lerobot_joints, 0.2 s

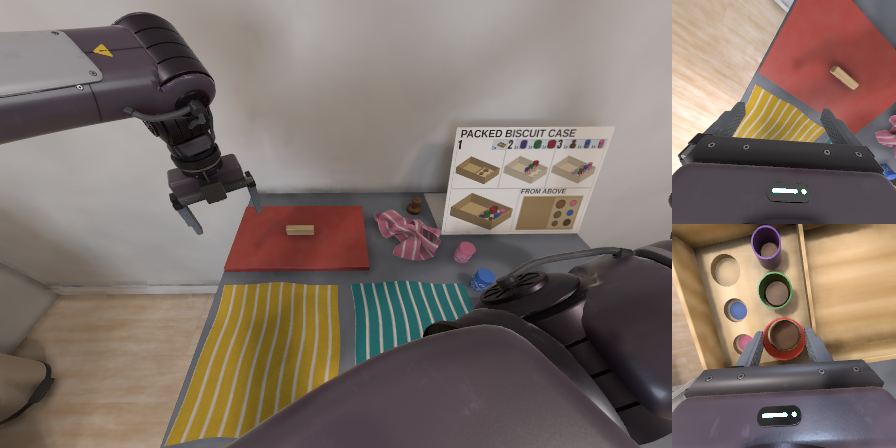R joints 21 137 -94 96 -46 41 -87, -42 -644 70, -26 18 -95, 57 82 0, 57. L joints 126 3 -114 76 -78 40 160, 512 -10 198, 0 0 -100, 0 -100 0, 110. Torso joints 626. Base. Head -30 48. Camera 121 -43 536, 58 -33 -75, -50 -87 0
{"right_j1.pos": 20.5, "right_j2.pos": 137.0, "right_j3.pos": -93.7, "right_j4.pos": 95.8, "right_j5.pos": -46.0, "right_j6.pos": 41.0, "right_j7.pos": -87.4, "right_grip.pos": 52, "left_j1.pos": 126.1, "left_j2.pos": 2.6, "left_j3.pos": -114.3, "left_j4.pos": 76.1, "left_j5.pos": -78.0, "left_j6.pos": 40.1, "left_j7.pos": 160.0, "left_grip.pos": 100, "t1.pos": 626.4, "forward.pos": 0.0, "left.pos": 0.0, "turn_left.pos": 0.0, "pan.pos": -29.9, "tilt.pos": 48.0}

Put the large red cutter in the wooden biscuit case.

{"right_j1.pos": 21.0, "right_j2.pos": 136.3, "right_j3.pos": -94.3, "right_j4.pos": 95.8, "right_j5.pos": -45.6, "right_j6.pos": 40.2, "right_j7.pos": -86.9, "right_grip.pos": 50, "left_j1.pos": 126.1, "left_j2.pos": 2.6, "left_j3.pos": -114.3, "left_j4.pos": 76.1, "left_j5.pos": -78.0, "left_j6.pos": 40.1, "left_j7.pos": 160.0, "left_grip.pos": 100, "t1.pos": 626.4, "forward.pos": -0.1, "left.pos": 0.0, "turn_left.pos": 0.0, "pan.pos": -29.8, "tilt.pos": 48.0}
